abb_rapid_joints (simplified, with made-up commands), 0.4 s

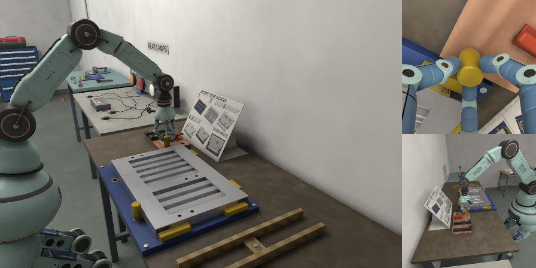R joints 13 28 92 3 49 -1, 499 -118 844, 0 0 -100, 97 -24 0, 22, tips 0 -18 147, 17 10 146, -16 10 147. Torso joints 181. Base. Camera -241 -1129 1347, 64 68 -37, 72 -69 -1
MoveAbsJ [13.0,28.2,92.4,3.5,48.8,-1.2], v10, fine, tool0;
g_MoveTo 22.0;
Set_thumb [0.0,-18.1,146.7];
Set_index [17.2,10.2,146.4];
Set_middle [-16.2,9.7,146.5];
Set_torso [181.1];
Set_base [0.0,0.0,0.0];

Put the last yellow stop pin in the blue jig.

MoveAbsJ [13.7,23.3,92.5,3.4,53.5,-1.6], v150, fine, tool0;
g_MoveTo 7.2;
Set_thumb [0.0,-4.2,140.2];
Set_index [1.2,0.5,137.8];
Set_middle [0.6,-0.5,137.3];
Set_base [0.1,-0.1,0.0];
